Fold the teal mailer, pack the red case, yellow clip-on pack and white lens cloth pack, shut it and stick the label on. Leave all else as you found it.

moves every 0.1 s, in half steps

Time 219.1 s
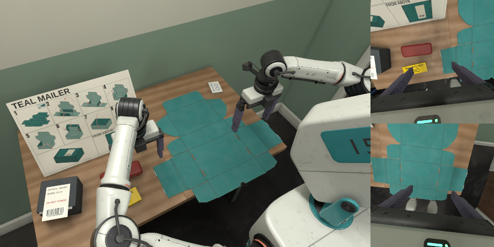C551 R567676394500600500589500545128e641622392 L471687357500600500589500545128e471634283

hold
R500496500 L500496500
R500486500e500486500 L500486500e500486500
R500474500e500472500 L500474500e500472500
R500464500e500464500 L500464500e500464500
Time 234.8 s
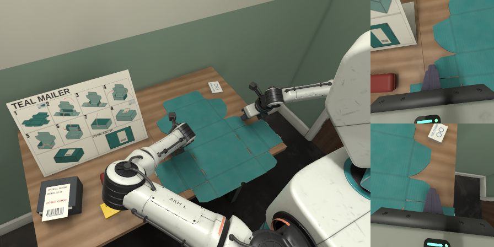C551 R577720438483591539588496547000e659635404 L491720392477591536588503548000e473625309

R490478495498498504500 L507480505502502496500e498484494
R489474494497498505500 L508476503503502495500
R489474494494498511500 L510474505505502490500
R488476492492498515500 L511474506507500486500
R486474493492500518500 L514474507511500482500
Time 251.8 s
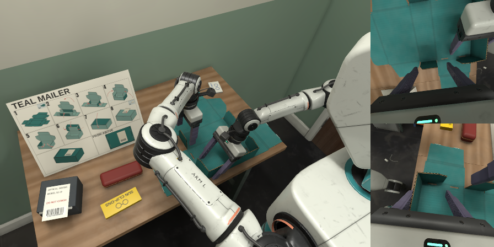C551 R532720372457588479452497588090e632642401 L510700398500600500548500412096e488616328

hold
hold
L497504503
L495506504
hold
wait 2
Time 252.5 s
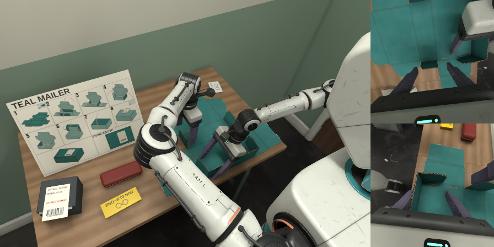C551 R532720372457588479452497588090e632642401 L509700399500600500548500412096e488616328

L491544514500502500500
L487580522
L492570512499502498500
L498538501e504514505
L507518486e492494491
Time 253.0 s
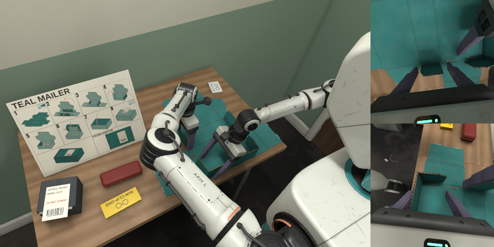C551 R532720372457588479452497588090e632642401 L508714400500600500546500411096e491624331

L511506477
L509492476
L510486475
L514484474
L515484471
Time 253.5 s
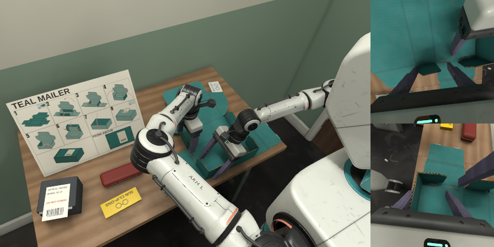C551 R532720372457588479452497588090e632643401 L511709396499600503546503411098e486619327

L516486467490500495500
L516488464486500493500
L518492463482500492500
L519494462481502490500
L518496460481502490500
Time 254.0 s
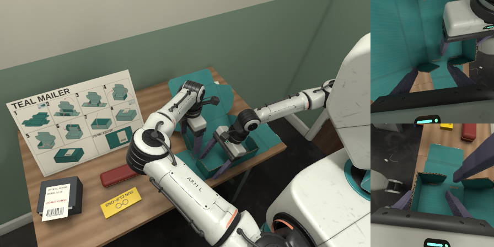C551 R532720372457588479452497588090e632643401 L514702389503600496546495411097e485616325

L518500460482500492500
L520506459e495496494
L520512459e492494491
L518516460
L517520461
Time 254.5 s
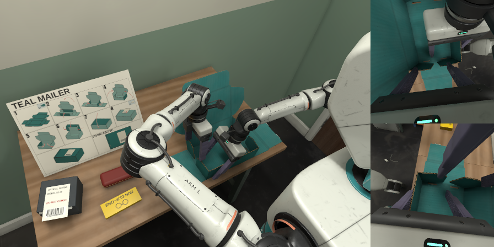C551 R532720372457588479452497588090e632642401 L519700380504600493546492412096e483613322

L514522464495500497500
L510526469497500500484
L505530482505500503500
L499534493511500506500
L497534497505500503500
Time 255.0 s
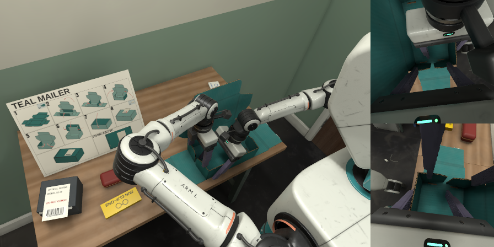C551 R532720372457588479452497588090e632642401 L521702376500600501547500412096e480612318

L496540495
L498542494
L498540494
hold
hold
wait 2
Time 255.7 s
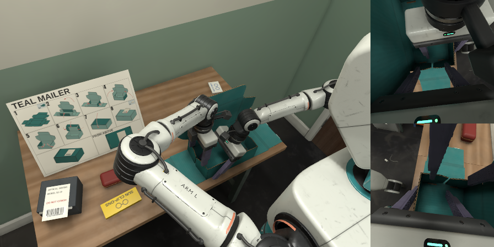C551 R532720372457588479452497588090e632642401 L521703376500600500547500412082e480613318

R500500500
R500470497496502495500
R504428499
R517402507497502497460
R531406518496504498460e536446514
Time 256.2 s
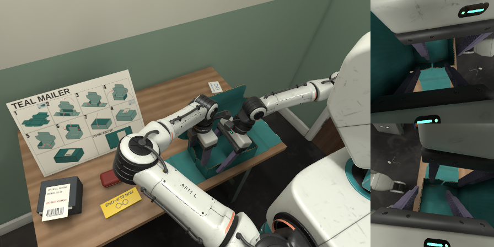C551 R535703372458588479454500589090e634635403 L521703376501600500547500412082e480613318

R545422524494510500460
R569454533493518498460
R588484542489526496460
R596498549487528498460
R596502549487530498460e614498485
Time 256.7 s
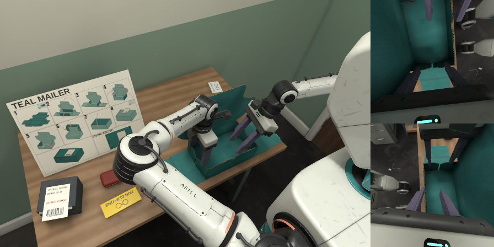C551 R557694383454587481474507596045e659629405 L521703376501600500547500412082e480613318

R596502546486530496460e608490477
R595502547487530498466 Le502512506
R590502551486532499500
R586502552486532499500
R576506553486532502500
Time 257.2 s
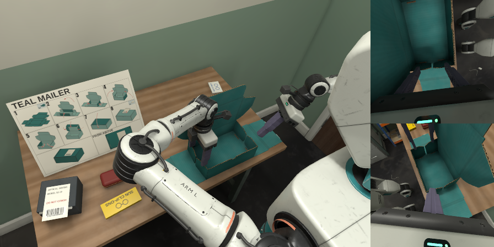C551 R583694396449585486505520598000e688628395 L521703376500600500547500412081e480612318

R566506554484534503500
R559508555483534505500
R553510554484532506500
R552508553485532508500
R552508553484534506500
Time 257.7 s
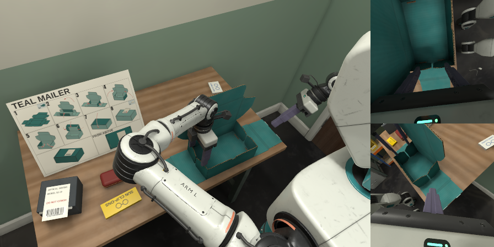C551 R600695410440579491534535587000e704629383 L521703376500600500547500412081e480612318

R551510551486534505500
R545512551486534505500
R535518549484534506500 L493536495
R524524545484534506500 L491536492
R513530539484532506500 L486536491
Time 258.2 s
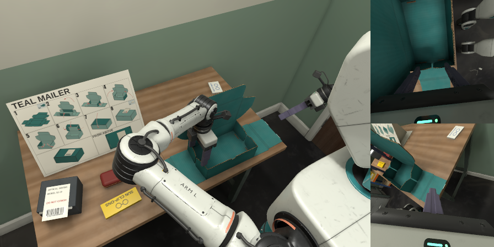C551 R610699422434575499555549568000e710629376 L521703376501600501547500412081e479612317

R504532534486532505500 L484536490
R499534533486534505500 L484536490
R499538533486534505500 L484536490
R493554525488528505500
R483564515490520504500
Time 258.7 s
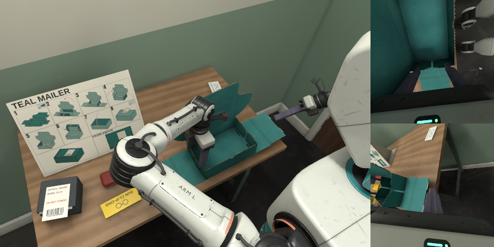C551 R609711430431572510569561540000e708632378 L519703375501600501547500412082e478613316

R468538497494510502500
R457498485
R464464484500502500500e497486505
R471444485497500503540e504480499
R456448477495498507540e498488504
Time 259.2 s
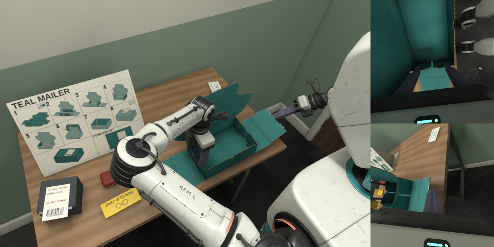C551 R601705427430570511569563536000e706631380 L519703375501600501547500412082e478613316

R449464476495498510540
R461482483495498507540
R481494493497500503540
R464496484497498505540 L507536502
R438496469495498510523 L515536505500502500506
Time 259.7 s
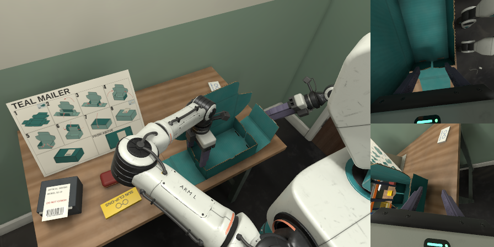C551 R591700422425566508564569534065e704631382 L520703376500600501546500411080e479613316

R427502466495498510500 L512536505
R427506466497500505497
R427510463502500496500 L499536498
R431510464506498489490
R449510476505498485500
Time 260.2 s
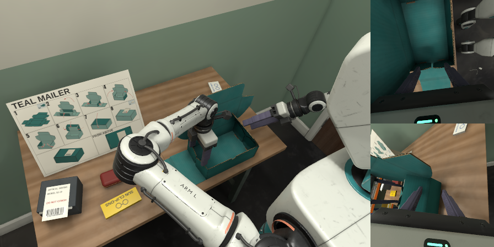C551 R572701411426567509565567535062e693632391 L521703376500600500546500411080e480613318

R467512487507500483500e456494528
R476514491510500481500
R471512488508500479503
R471516488510500475500 L499536499500500500500
R475520490515500468497
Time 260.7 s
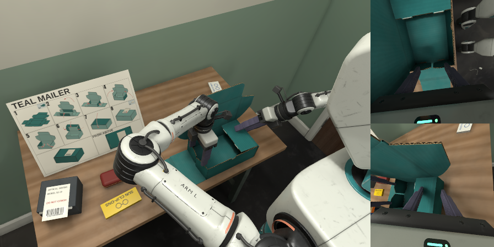C551 R566704408441579517577549541058e680631399 L521703376500600500546500411080e480613318

R485526495516500467500
R494530502516500467485
R501528507515500471500
R504522507510500478500
R498522504508500482500
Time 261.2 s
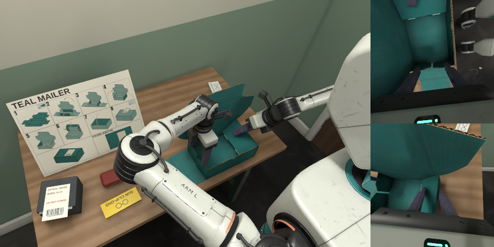C551 R565708408462588529586522546043e662629404 L521703376500600500546500411081e480613318

R501524504508500479490
R505526506510500475490e444488506
R505528506510500472490 Le501508504
R512522511510500475490
R514516509508500482490
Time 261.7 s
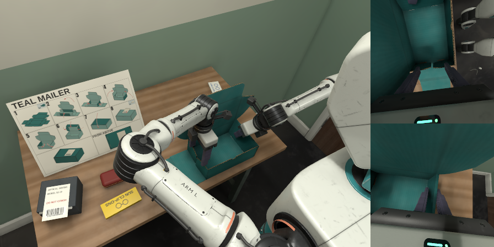C551 R568712409482590539589497546018e647626405 L521703376500600500546500411081e480612318

R512512508504500489490
R504508505499500498492
R503506503491500514492
R500506503486500523495
R503504503489502515495
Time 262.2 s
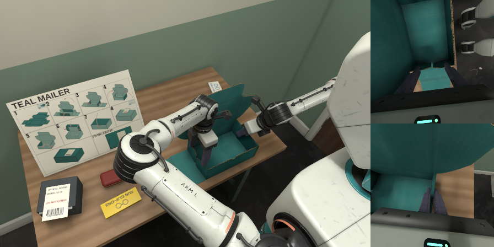C551 R568712410474590535588507547011e653628405 L521703376500600500546500411081e480612318

R504506505495502504495
R504508505504502489494
R503508503507500481495
R501508504497500500500
R503506503488500516495
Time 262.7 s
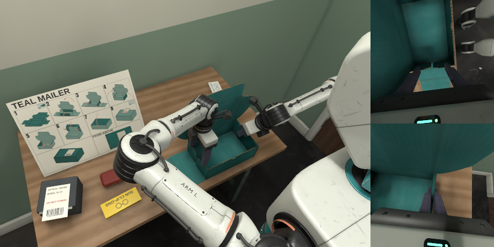C551 R568712410478590537588502547009e650628405 L521703376500600500546500411081e480612318

R503508503496502501500
R503508503505502482495
R503508503505500485500
R500510503502500493495
R500508503500502494495
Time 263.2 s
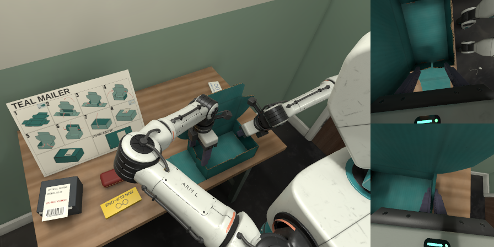C551 R568712410482590539588497547009e648628405 L521703376500600500546500411081e480612318

hold
hold
R500508503
hold
hold
R498512510513502499508
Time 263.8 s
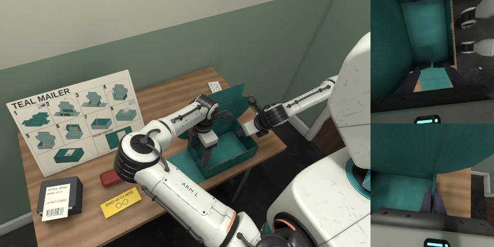C551 R568712410481590539588498547008e649628405 L521703376500600500546500411081e480612318

R495516515524502506500
R493518519528500513508e493522498
R493520519528502513500e494524500
R494520521526502514500e495532497
R494518521527500516500e496538495
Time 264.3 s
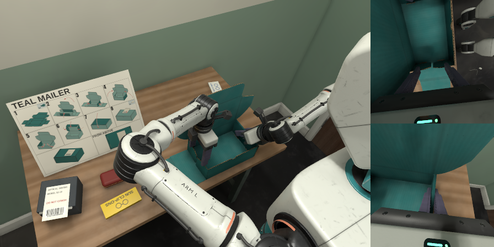C551 R567714413470575558588499547009e648633405 L521703376500600500546500411081e480612318

R494516521529502515508e490540495
R496518520526502514500e492540494
R499528514515502508500e492532494
R501538510
R502544509
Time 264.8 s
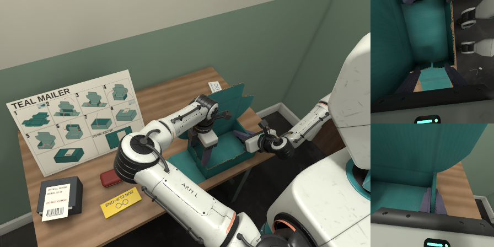C551 R566716415463561570588500547009e647641404 L522703376500600500546500411081e480612318

R502548509
R502546509
hold
hold
hold
